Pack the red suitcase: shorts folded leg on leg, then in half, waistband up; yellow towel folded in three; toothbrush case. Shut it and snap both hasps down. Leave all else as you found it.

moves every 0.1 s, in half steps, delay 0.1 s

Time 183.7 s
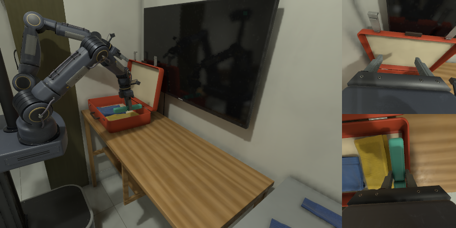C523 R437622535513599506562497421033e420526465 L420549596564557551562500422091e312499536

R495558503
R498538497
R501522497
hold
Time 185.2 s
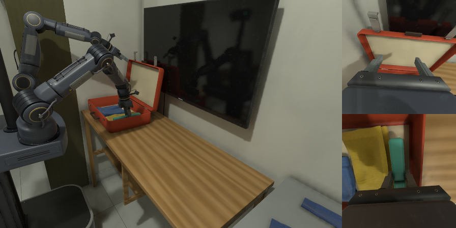C523 R437635536513599506562497422033e421531469 L420549596564557551562500422091e312499536

R500520496
R501526494500502500500
R501532494
R502532496
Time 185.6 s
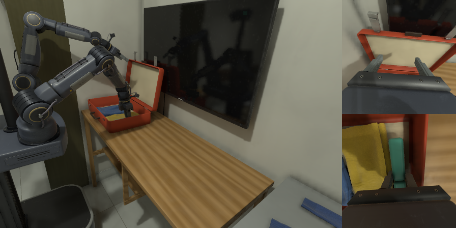C523 R437641535513599506561497421033e422534471 L420549596564557551562500422091e312499536

R501522497
R501512497
R499506498
hold
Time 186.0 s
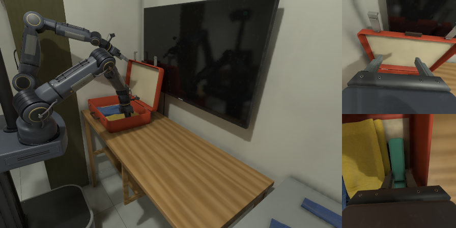C523 R438644535513599506561497421033e423536472 L420549596564557551562500422091e312499536

hold
R496502498500500500508
R496500498
hold
R496498500
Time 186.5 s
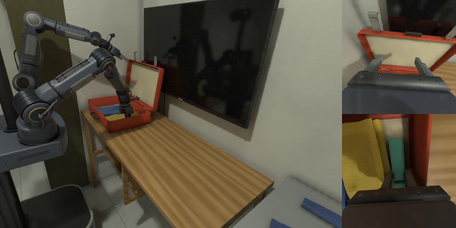C523 R438644535513599506561497421033e423536472 L420550596564557551562500422091e312499536

R496492500
R497486499
R499474498
R499458498
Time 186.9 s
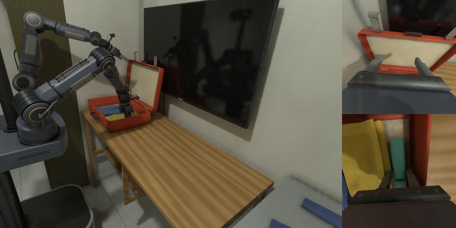C523 R437641535513599506561497421041e422534471 L420549597564557551562500422091e312499536

R497442499
R497430499
R493424497e493470474
R490424492500500500497
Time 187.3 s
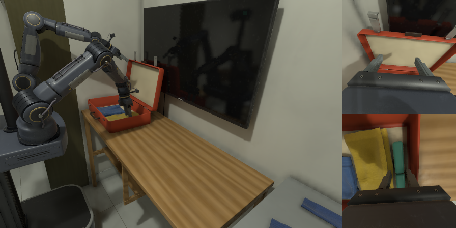C523 R437627535513599506562497421041e420527466 L420549597564557551562500422091e312499536

R489436486502500496500
R488448481507500493500
R488456470511500491497
R487458456513498487500
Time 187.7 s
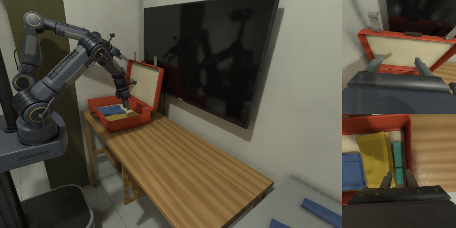C523 R434615531518598511561498421035e416518458 L420549597564557551562500422091e312499536

R486464440513498487497
R486470429513500487500
R487478430512500490500
R488488444507500493500
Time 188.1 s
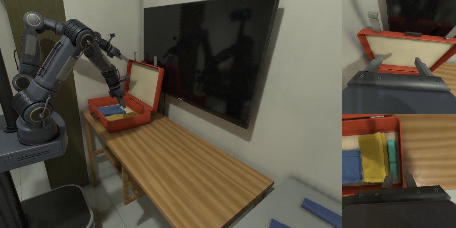C523 R431609518527594521562500422032e408507443 L420549596564557551562500421091e312499536

R490494459504500495500
R495498473502500496500
R497498488502500499497
R498498497
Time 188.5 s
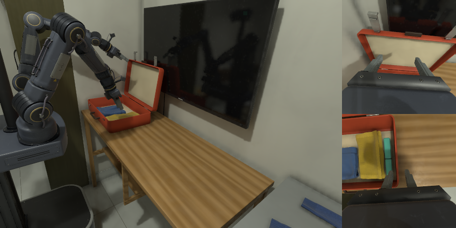C523 R430608512529593523562500422032e406504438 L420549596564557551562500422091e312499536

hold
hold
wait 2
B497497500
B490487502
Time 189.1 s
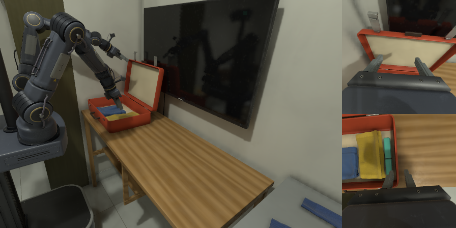C523 R430608511529593523562500421029e406504437 L420550596564557551562500422091e312499536

B481474504
B474463505
B470458505
B472461504
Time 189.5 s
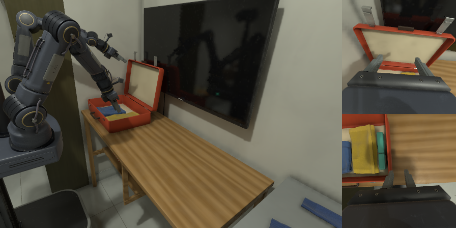C523 R430608495529593524563500422029e406504421 L419549579564557552563501422091e311499518

B476467504
B485480503
hold
hold
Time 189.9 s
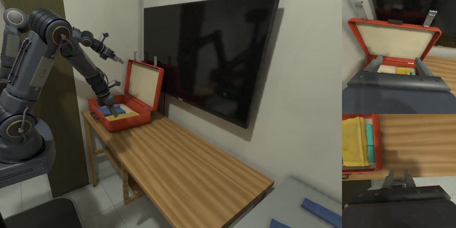C523 R430608483528593524564501423029e407504410 L418549568563557553564501423091e311499506

hold
hold
hold
hold
